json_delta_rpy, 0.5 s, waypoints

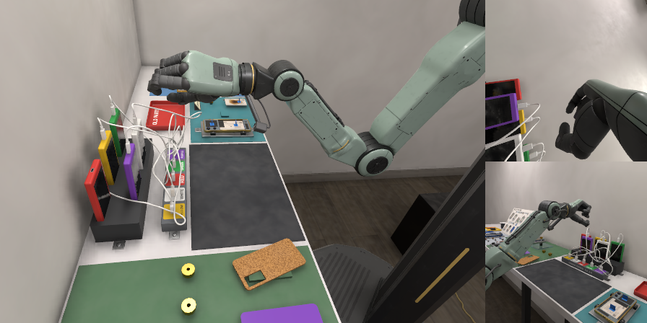R 558 491 270, 84 32 -43, 0 80 60, 12, tips 22 35 129, 23 79 131, 8 53 89, -14 49 80. Base. Camera 107 832 532, 44 -66 -61, -79 -61 9

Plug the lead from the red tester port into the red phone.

{"arm": {"position": {"x": -37.8, "y": 24.3, "z": -7.3}, "rotation": {"roll": 13.0, "pitch": 16.5, "yaw": -25.0}, "thumb": {"thumb_x": 0.0, "thumb_y": 0.3, "thumb_z": 0.0}, "index": {"index_x": -0.3, "index_y": -0.8, "index_z": 0.0}, "middle": {"middle_x": 0.0, "middle_y": 0.0, "middle_z": 0.1}, "ring": {"ring_x": 0.0, "ring_y": 0.0, "ring_z": 0.1}}, "base": {"forward": -0.2, "left": 0.0, "turn_left": 0.0}}
